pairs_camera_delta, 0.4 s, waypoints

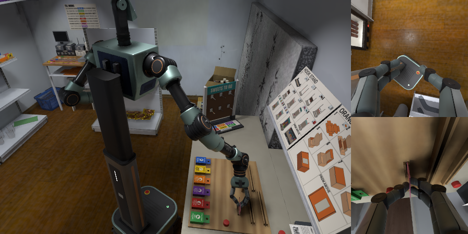R 331 446 1163, 2 100 6, 98 -1 -17, 0, tips 0 -7 145, 12 6 146, -12 7 146. L -465 44 1618, -29 88 37, 11 -35 93, 39, tips 0 29 146, 12 -28 146, -12 -28 147. Base. Camera 1878, -3 -84 -55

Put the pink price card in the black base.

R: position x=-2 y=-28 z=-18 rotation rx=+0.1 ry=+0.4 rz=+0.2 thumb thumb_x=+0 thumb_y=+14 thumb_z=-8 index index_x=+0 index_y=-11 index_z=-5 middle middle_x=+0 middle_y=-12 middle_z=-6 | L: position x=+0 y=+0 z=+0 rotation rx=+0.0 ry=+0.0 rz=+0.0 grip=+1 thumb thumb_x=+0 thumb_y=+0 thumb_z=+0 index index_x=+0 index_y=+0 index_z=+0 middle middle_x=+0 middle_y=+0 middle_z=+0 | base forward=+0 left=+0 turn_left=+0.0
